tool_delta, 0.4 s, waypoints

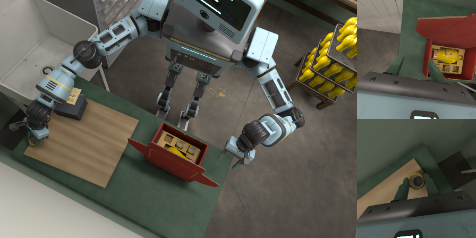R -503 1080 280, -36 85 -37, -71 0 70, 39. L 359 885 169, -22 90 -37, -86 0 52, 62. Base. Camera 1137, 15 92 37, 99 -17 0

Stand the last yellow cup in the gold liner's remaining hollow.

R504488473501500499494 L500500500
